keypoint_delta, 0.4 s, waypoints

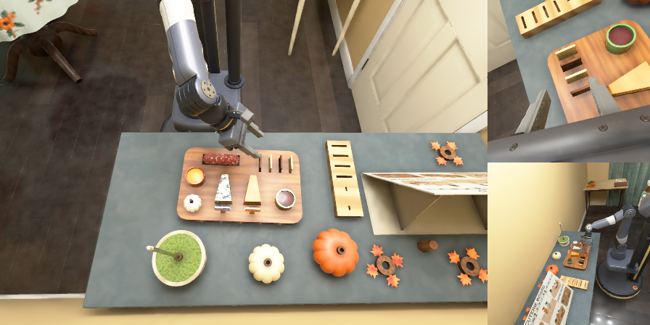R 51 607 332, 65 75 -11, -16 -1 -99, 57. Base. Camera 734, 2 91 41, 100 -2 0

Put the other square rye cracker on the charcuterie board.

R474455548505500482488500486 B500500500
